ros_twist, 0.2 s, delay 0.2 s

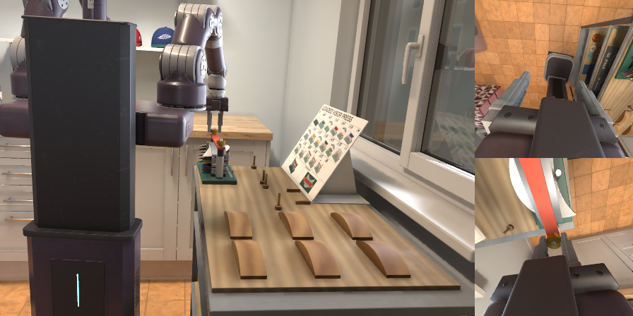R 549 -255 164, 0 0 -100, -9 100 0, 29. L 393 131 289, 0 0 -100, 0 -100 0, 94. Base. Camera -1091 -337 455, 97 -1 -24, 1 -100 6

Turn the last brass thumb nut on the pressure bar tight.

right_twist: {linear: {x: -0.001, y: -0.002, z: 0.000}, angular: {x: 0.00, y: 0.00, z: 2.19}}
right_gripper: {position: 0.044}
left_twist: {linear: {x: 0.000, y: 0.000, z: 0.000}, angular: {x: 0.00, y: 0.00, z: 0.00}}
left_gripper: {position: 0.094}
cmd_vel: {linear: {x: 0.000, y: 0.000}, angular: {z: 0.00}}
